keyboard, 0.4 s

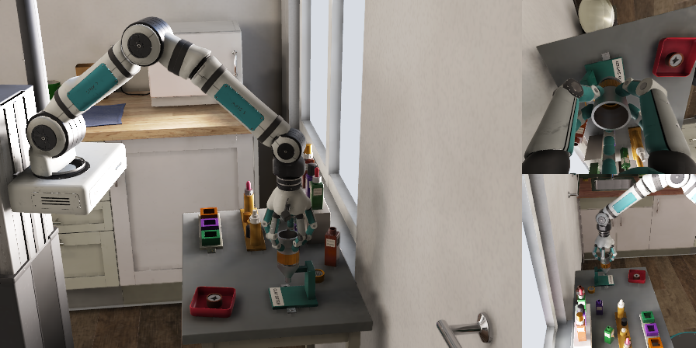R 55 802 1527, 0 100 0, -49 0 87, 48, tips 0 -26 146, 28 -9 144, 21 28 146, -21 28 145, -28 -9 144. Camera 968, -1 38 93, 100 2 0

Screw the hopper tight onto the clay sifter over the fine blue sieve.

> a2 e21 x15
